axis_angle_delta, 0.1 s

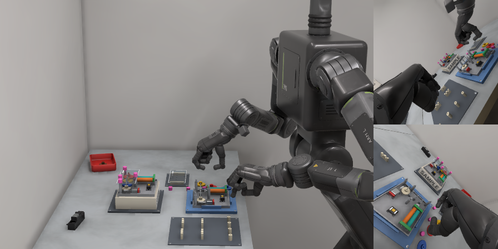R 275 -172 82, 5 -7 -100, 100 -3 5, 15, tips 17 24 106, 18 65 108, 6 44 74, -10 40 66, -21 39 59. L 249 100 106, 52 -25 -82, -64 53 -56, 0, tips 21 -44 80, 17 -48 125, 6 -44 74, -10 -40 66, -22 -39 59. Base. Camera 614 1689 762, -14 -95 -27, -99 14 0

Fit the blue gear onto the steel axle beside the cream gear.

right position: -1.6 -2.1 -1.3; rotation: -0.08 -0.04 -1.00 3.0; gripper: 0.7; thumb: 0.1 0.6 0.0; index: 0.0 -0.3 0.0; middle: 0.0 0.0 -0.1; ring: 0.0 0.0 0.0; little: 0.0 0.0 0.0
left position: 0.0 0.0 0.0; thumb: 0.0 0.0 -0.1; index: 0.0 0.0 0.0; middle: 0.0 0.0 0.0; ring: 0.0 0.0 0.0; little: 0.0 0.0 0.0
